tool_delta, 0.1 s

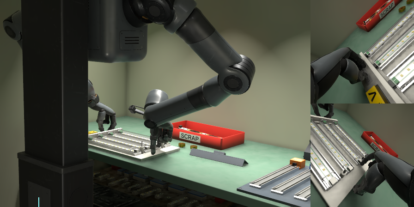R 19 436 1639, -7 99 7, 37 -4 93, 45, tips 17 4 122, 27 87 124, 6 44 75, -13 40 66. L -199 442 1909, 0 100 -1, -78 0 -63, 16, tips 16 -31 124, 25 -63 125, 6 -63 124, -13 -40 67. Base. Camera 1331, 0 16 99, 100 -2 0

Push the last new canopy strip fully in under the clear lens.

R514506502501501499501t500500501i501501500m500500500r500500499 L500502515500500500501t502501501i500500499m500499500r500500500 B500500499
